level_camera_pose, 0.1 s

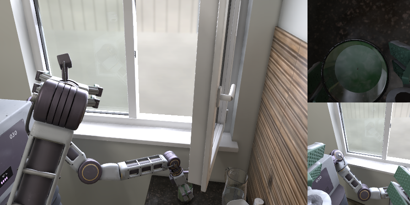R -216 244 609, -25 23 94, 92 36 16, 112. L 168 1023 1052, 37 93 7, 20 0 -98, 104. Camera 1077, 0 43 90, 100 0 0
R446561402475523594592536516112 L542756513537593507520500402104

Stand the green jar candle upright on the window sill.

L542756513536593507520500402071
